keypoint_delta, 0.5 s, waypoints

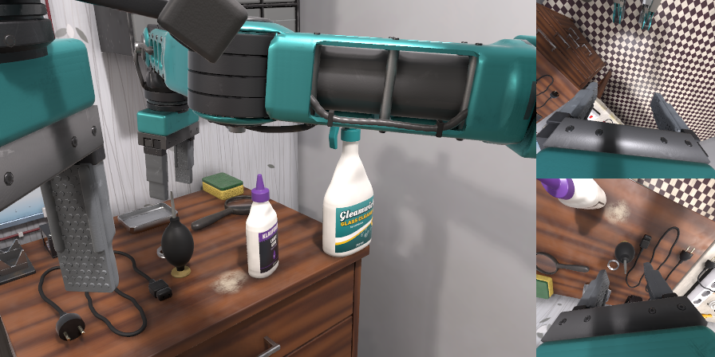R -162 258 671, -8 100 3, -36 -1 -93, 62. L -110 133 165, 0 100 0, -11 0 -99, 94. Camera 426, -1 36 93, 100 4 0

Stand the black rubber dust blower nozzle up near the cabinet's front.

R497561502482500455518501549 L500500500
